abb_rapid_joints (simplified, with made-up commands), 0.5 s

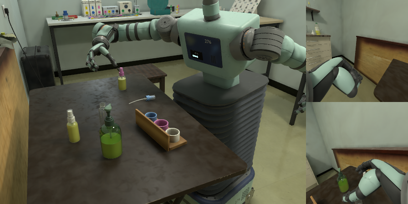R joints 63 74 -34 121 -116 40 -113, 554 -102 960, -1 84 -55, 99 7 10, 66, tips 13 -1 104, 18 77 105, 3 78 105. L joints -43 29 70 143 107 -58 65, 284 455 906, 59 -51 -63, -68 -74 -4, 0, tips 18 -37 68, 14 -40 105, 5 -37 63. Torso joints 118. Base. Camera 971 662 1235, -57 -69 -44, -77 64 -1
T_ROB_R: MoveAbsJ [63.1,73.8,-34.3,120.6,-115.6,40.3,-112.9], v10, fine, tool0;
T_ROB_R: g_MoveTo 65.8;
T_ROB_R: Set_thumb [12.9,-0.7,104.4];
T_ROB_R: Set_index [17.7,77.4,105.4];
T_ROB_R: Set_middle [3.4,78.0,105.3];
T_ROB_L: MoveAbsJ [-43.2,29.4,70.4,143.1,107.1,-58.4,64.7], v10, fine, tool0;
T_ROB_L: g_MoveTo 0.0;
T_ROB_L: Set_thumb [18.1,-36.8,67.8];
T_ROB_L: Set_index [14.4,-40.2,104.6];
T_ROB_L: Set_middle [5.4,-36.6,62.8];
Set_torso [118.4];
Set_base [0.0,0.0,0.0];

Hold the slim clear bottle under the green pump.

T_ROB_R: MoveAbsJ [52.2,62.1,-36.0,101.1,-84.8,26.8,-145.7], v300, fine, tool0;
T_ROB_R: g_MoveTo 52.1;
T_ROB_R: Set_thumb [12.8,6.7,104.8];
T_ROB_R: Set_index [17.7,73.5,105.9];
T_ROB_R: Set_middle [3.4,74.6,105.3];
T_ROB_L: Set_thumb [18.5,-37.4,67.9];
T_ROB_L: Set_index [14.0,-40.8,104.8];
T_ROB_L: Set_middle [5.3,-36.4,63.3];
